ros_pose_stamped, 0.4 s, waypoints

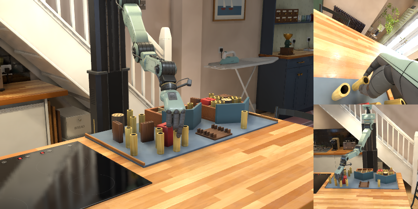R 774 -357 1022, 0 0 -100, 82 -57 0, 12, tips 20 35 149, 20 80 151, 8 52 89, -13 48 80. Base. Camera 1713 -1405 1494, -69 68 -25, 71 71 0
pose: {position: {x: 0.7735, y: -0.3569, z: 1.0224}, orientation: {x: -0.887, y: -0.462, z: 0.001, w: 0.001}}
gripper: {position: 0.0121}
thumb: {thumb_x: 0.0195, thumb_y: 0.0346, thumb_z: 0.1490}
index: {index_x: 0.0205, index_y: 0.0795, index_z: 0.1509}
middle: {middle_x: 0.0078, middle_y: 0.0520, middle_z: 0.0894}
ring: {ring_x: -0.0134, ring_y: 0.0484, ring_z: 0.0797}
base: {forward: 0.0000, left: 0.0000, turn_left: 0.000}

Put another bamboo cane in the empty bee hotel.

pose: {position: {x: 0.7735, y: -0.3571, z: 1.0300}, orientation: {x: -0.887, y: -0.462, z: 0.001, w: 0.001}}
gripper: {position: 0.0000}
thumb: {thumb_x: 0.0204, thumb_y: 0.0411, thumb_z: 0.1473}
index: {index_x: 0.0215, index_y: 0.0720, index_z: 0.1491}
middle: {middle_x: 0.0078, middle_y: 0.0520, middle_z: 0.0859}
ring: {ring_x: -0.0134, ring_y: 0.0484, ring_z: 0.0762}
base: {forward: 0.0001, left: 0.0000, turn_left: 0.000}
